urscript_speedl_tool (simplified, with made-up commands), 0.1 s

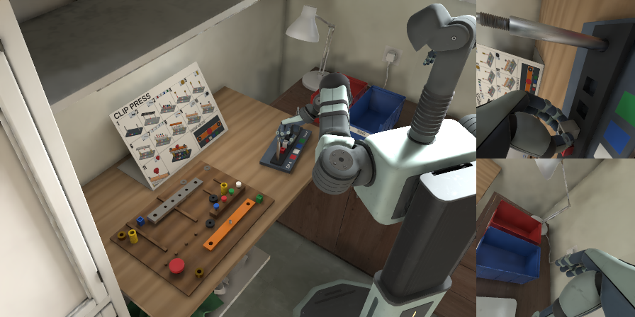R 672 774 1260, 0 100 0, -30 0 95, 81, tips 13 -10 103, 18 89 104, 3 90 105, -11 90 102. L 174 1040 1196, -23 87 -44, 89 0 -46, 13, tips 13 -26 104, 20 -51 106, 5 -51 105, -8 -36 47. Base. Camera 1091, 0 69 73, 100 0 0

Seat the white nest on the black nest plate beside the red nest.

right: speedl(in_tool([0.000, 0.000, 0.000, 0.00, 0.00, 0.00]), a=5)
right: rq_move(0)
right: set_thumb([0.000, 0.000, 0.000])
right: set_index([0.000, 0.000, 0.000])
right: set_middle([0.000, 0.000, 0.000])
right: set_ring([0.000, 0.000, 0.000])
left: speedl(in_tool([0.004, 0.005, 0.023, 0.00, 0.00, 0.00]), a=5)
left: rq_move(255)
left: set_thumb([0.000, 0.000, 0.000])
left: set_index([0.000, 0.000, 0.000])
left: set_middle([0.000, 0.000, 0.000])
left: set_ring([0.000, 0.000, 0.000])
set_base([0.000, 0.000, 0.00])
